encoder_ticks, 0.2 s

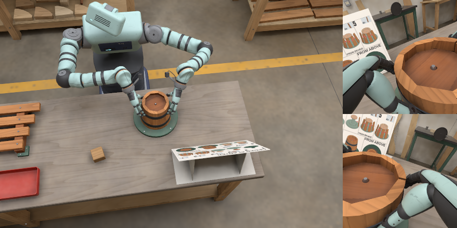R joints 116 35 -67 96 87 -89 133, 582 118 961, 4 50 -87, 99 -10 -2, 81, tips 14 -12 103, 19 90 104, 4 89 105. L joints 68 82 -21 108 111 -81 77, 589 247 963, 0 -49 -87, -100 0 1, 81, tips 14 14 101, 19 -89 104, 3 -90 105. Torso joints 100. Base. Camera 1343 92 2381, -44 10 -89, 14 99 4
3368,2443,1286,3135,3042,1037,3556,81,14,-12,103,19,90,104,4,89,105,2820,2982,1807,3281,3313,1130,2920,81,14,14,101,19,-89,104,3,-90,105,100,0,0,2048

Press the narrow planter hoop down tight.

3369,2439,1286,3133,3042,1038,3556,74,23,4,106,21,76,108,4,89,105,2823,2980,1804,3286,3314,1129,2928,76,17,7,102,20,-77,108,4,-89,105,100,0,0,2048
